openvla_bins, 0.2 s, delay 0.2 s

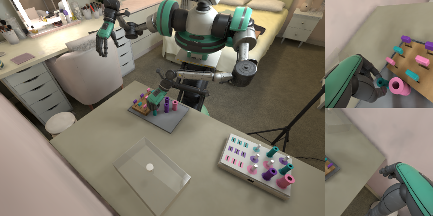R -284 -323 879, 2 69 73, -42 67 -62, 96, tips 15 -12 123, 21 106 124, 4 106 125, -13 107 122, -28 104 102. L -44 -1 899, 3 68 73, 84 -41 35, 8, tips 15 -31 125, 15 -64 126, 6 -44 74, -10 -40 66, -22 -39 60. Base. Camera 719, -2 -69 -73

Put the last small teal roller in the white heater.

128 128 128 128 128 128 255 128 128 128 128 128 128 128 128 128 128 128 128 128 128 128 128 128 128 128 128 128 0 128 123 127 128 132 127 128 128 127 128 128 127 128 128 127 128 128 128
